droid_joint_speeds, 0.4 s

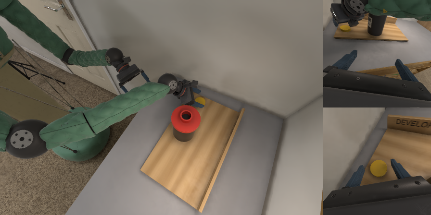R joints 62 3 -79 55 -154 44 51, 1047 170 58, 71 23 -67, 31 -95 0, 76. L joints 3 11 -9 115 -145 54 -22, 752 132 96, 75 -50 -43, -56 -83 0, 110. Torso joints 791. Camera 1010 -261 719, -18 45 -88, 96 26 -6

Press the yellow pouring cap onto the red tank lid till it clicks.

[0.00, 0.00, 0.00, 0.00, 0.00, 0.00, 0.00, 0.31, 0.00, -0.01, 0.00, 0.00, -0.01, 0.00, 0.00, 0.00, 0.000]
